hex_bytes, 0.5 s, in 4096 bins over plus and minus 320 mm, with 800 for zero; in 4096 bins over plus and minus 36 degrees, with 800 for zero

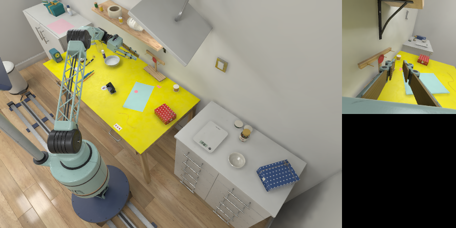R -286 1211 1476, 85 35 -39, -42 -1 -91, 30. Base. Camera 1445, 1 81 59, 100 -1 0

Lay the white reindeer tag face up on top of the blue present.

7959D9701A7791F3EED4F800800800
